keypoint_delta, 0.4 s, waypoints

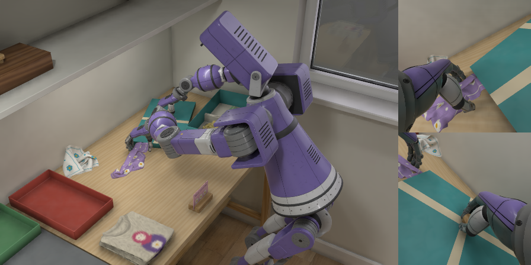R -165 1242 1984, -3 100 -4, -99 -2 15, 14, tips 16 36 122, 21 61 124, 4 68 124, -12 63 121. L -264 1253 1764, -3 100 1, 96 3 -26, 68, tips 15 -6 124, 21 -88 125, 4 -88 125, -12 -89 122. Base. Camera 1281, 0 55 83, 100 0 0

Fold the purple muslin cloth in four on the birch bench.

R500503500488499502516500498t498524490i499485494m502490498r500500500 L501512500502501500493499502t500500500i500500500m500500500r500500500 B500500500
